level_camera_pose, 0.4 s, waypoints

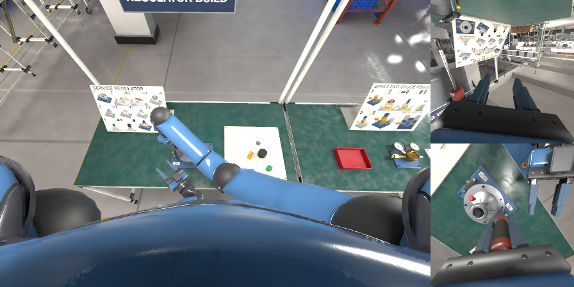R -193 708 350, 0 100 0, -52 0 -85, 30. L -252 767 259, -75 -3 66, -64 -22 -74, 49. Base. Camera 942, 0 89 45, 100 0 0
R452677337500600500448500415030 L437692315425497566436478426049 B500500500

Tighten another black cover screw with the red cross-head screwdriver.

R452678338499600500401499488001 L437692315425496566436478426049
